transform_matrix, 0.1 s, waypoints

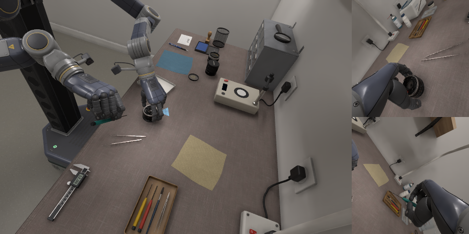R 487 -339 185, 45 -37 -81, 89 10 45, 0, tips 18 37 107, 19 54 108, 7 45 63, -10 43 56, -22 42 51. L 518 -131 32, 0 1 -100, -82 58 0, 70, tips 15 -3 125, 24 -89 126, 6 -88 125, -10 -40 66, -22 -39 60. Camera 685 -605 596, -8 65 -75, 94 30 16
right matrix: 0.086 0.888 0.452 0.487 0.923 0.101 -0.372 -0.339 -0.376 0.449 -0.811 0.185; gripper: 0.000; thumb: 0.018 0.037 0.107; index: 0.019 0.054 0.108; middle: 0.007 0.045 0.063; ring: -0.010 0.043 0.056; little: -0.022 0.042 0.051
left matrix: -0.579 -0.815 0.002 0.518 -0.815 0.579 0.008 -0.131 -0.008 0.003 -1.000 0.032; gripper: 0.070; thumb: 0.015 -0.003 0.125; index: 0.024 -0.089 0.126; middle: 0.006 -0.088 0.125; ring: -0.010 -0.040 0.066; little: -0.022 -0.039 0.060

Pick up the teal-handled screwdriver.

right matrix: 0.092 0.888 0.450 0.487 0.922 0.095 -0.376 -0.340 -0.377 0.449 -0.810 0.185; thumb: 0.021 0.057 0.093; index: 0.024 0.034 0.091; middle: 0.007 0.045 0.064; ring: -0.010 0.043 0.058; little: -0.022 0.041 0.052
left matrix: -0.585 -0.811 -0.004 0.518 -0.811 0.585 0.008 -0.131 -0.004 0.008 -1.000 0.032; gripper: 0.064; thumb: 0.015 -0.006 0.125; index: 0.024 -0.083 0.126; middle: 0.006 -0.087 0.125; ring: -0.010 -0.040 0.065; little: -0.021 -0.039 0.059
